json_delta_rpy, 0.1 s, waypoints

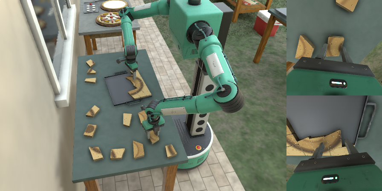R 422 -100 41, 0 0 -100, 34 -94 0, 71. L 387 463 35, 0 -1 -100, -97 -24 0, 47. Base. Camera 577 1217 1039, -13 -73 -67, -98 19 -1

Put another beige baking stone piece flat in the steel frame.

{"right": {"position": {"x": 33.7, "y": -37.0, "z": 30.0}, "rotation": {"roll": 0.2, "pitch": -0.1, "yaw": 12.3}}, "left": {"position": {"x": 10.3, "y": -52.9, "z": 30.0}, "rotation": {"roll": 0.2, "pitch": -0.1, "yaw": 11.9}, "grip": 0.34}, "base": {"forward": 0.5, "left": 0.5, "turn_left": 0.0}}
